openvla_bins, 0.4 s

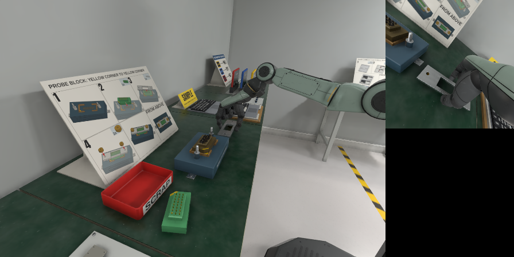R 156 -10 834, -2 92 40, -93 -17 33, 30, tips 19 22 149, 20 89 150, 8 54 76, -13 52 67. Camera 353, 3 -91 -40

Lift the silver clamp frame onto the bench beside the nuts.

127 113 119 128 128 128 73 129 125 128 128 131 128 128 128 128 128 128 128
